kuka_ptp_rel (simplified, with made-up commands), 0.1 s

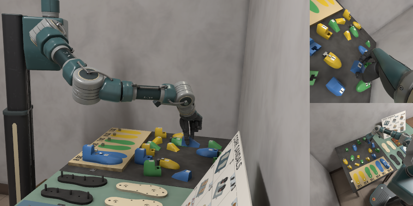R joints 44 52 -43 68 93 -63 -70, 607 -327 127, 12 -6 -99, 44 90 0, 30, tips 15 23 124, 24 69 125, 6 68 125, -10 42 56, -22 42 51. Torso joints 746. Base. Camera 278 -1415 511, 17 96 -21, 99 -17 4

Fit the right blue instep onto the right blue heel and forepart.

PTP_REL {A1 0.06, A2 -0.10, A3 -0.01, A4 -0.21, A5 0.00, A6 -0.05, A7 -0.11}
GRIP(15.2)
SET_base({forward -24.5, left 1.9, turn_left 0.02})
